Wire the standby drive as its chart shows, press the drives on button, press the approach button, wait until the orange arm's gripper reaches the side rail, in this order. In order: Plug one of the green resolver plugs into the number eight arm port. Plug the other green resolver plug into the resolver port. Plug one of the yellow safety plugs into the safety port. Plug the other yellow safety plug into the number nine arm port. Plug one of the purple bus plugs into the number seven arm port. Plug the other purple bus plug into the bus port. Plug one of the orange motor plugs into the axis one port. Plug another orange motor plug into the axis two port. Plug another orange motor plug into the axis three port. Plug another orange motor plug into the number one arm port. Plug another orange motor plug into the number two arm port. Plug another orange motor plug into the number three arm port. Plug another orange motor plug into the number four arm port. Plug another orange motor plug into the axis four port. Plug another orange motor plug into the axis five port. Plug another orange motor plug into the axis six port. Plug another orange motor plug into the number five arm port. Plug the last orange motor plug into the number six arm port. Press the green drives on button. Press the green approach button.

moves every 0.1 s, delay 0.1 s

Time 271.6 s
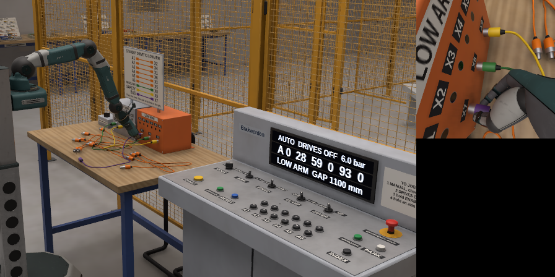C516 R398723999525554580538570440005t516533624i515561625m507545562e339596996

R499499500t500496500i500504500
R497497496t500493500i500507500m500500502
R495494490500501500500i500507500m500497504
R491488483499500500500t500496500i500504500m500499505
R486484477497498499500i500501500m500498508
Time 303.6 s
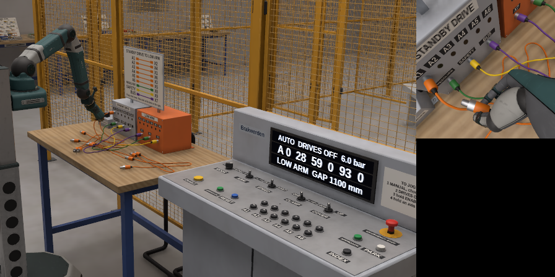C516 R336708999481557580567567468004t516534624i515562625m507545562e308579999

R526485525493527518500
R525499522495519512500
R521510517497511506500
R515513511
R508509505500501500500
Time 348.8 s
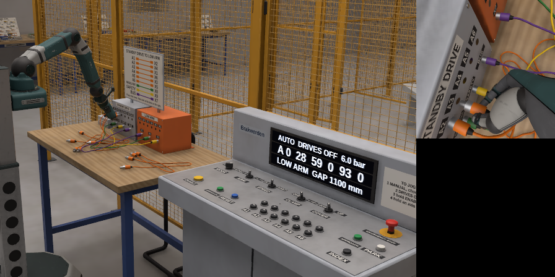C516 R357707999506547588542579455007t517531624i516560625m507545563e315583999

R502499502498503504500
R503499503
R504500503499500501500
R504500502
R503500502
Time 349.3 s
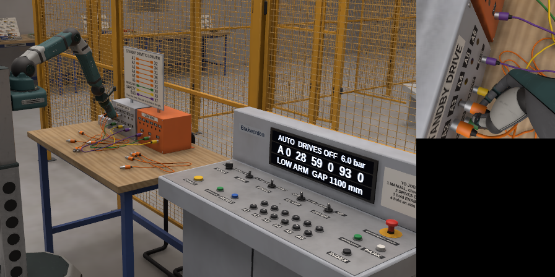C516 R358707999507549587538579452007t517531624i516560625m507545563e315584999

R502500502500500500500
hold
hold
R502499502t501513497i502487496
R504498504t502516495i503484494
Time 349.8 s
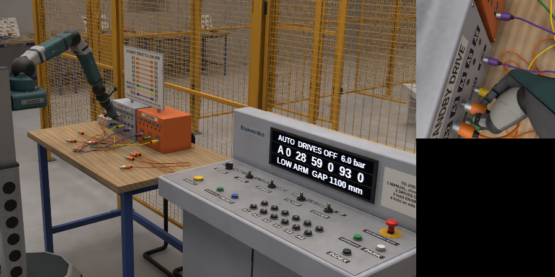C516 R359707999507550586538579452007t516531624i516560625m507545563e315584999

R505498506t502518494i503482493
R506498507t503521492i504478491
R507498507t503525491i504474489
R508498507t504528488i505471486
R509498508t505530486i505467483
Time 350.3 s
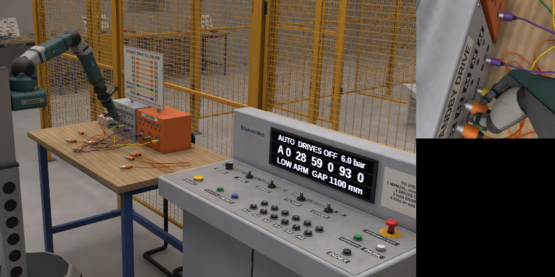C516 R360707999506551586537579451005t515533624i517561626m507545563e315585999

R510497510501500499500t507533484i506464480
R508498508
R506498507t505533484
R504499505
R501499502
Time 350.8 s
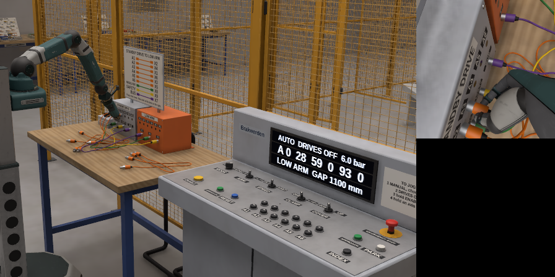C516 R362707999506551586537579451005t514533623i515561625m507545563e316586999

R499499500
R497500499
hold
Rt504531485i507467483
Rt504532485
Rt504534484i507465481
Rt502526489i505472487
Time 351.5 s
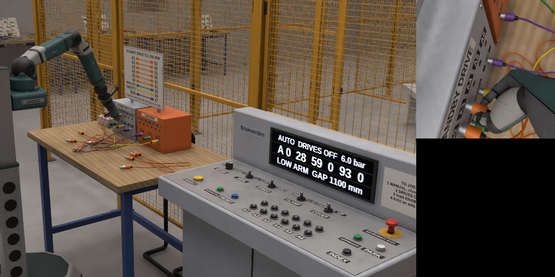C516 R361707999507550586538579451005t515533623i515561625m507545563e316585999

Rt501509497i502490497
R500499500t500499500i499501500
Rt500497500i499503500
Rt499495500i499505500
R498497495t500492500i500507499m500498504
R497494489i500507500m500497505
